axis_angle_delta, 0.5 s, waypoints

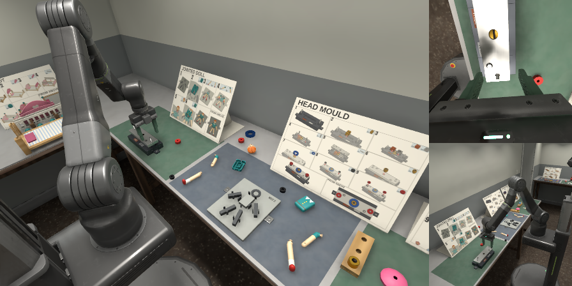R 385 379 89, 1 0 -100, 100 0 1, 68. Base. Camera 35 -532 687, 50 62 -60, 72 -69 -11

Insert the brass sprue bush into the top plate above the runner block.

position: 1.5 -19.7 0.7; rotation: -0.99 0.12 -0.01 0.2; gripper: 4.2
base: 0.0 0.0 0.0
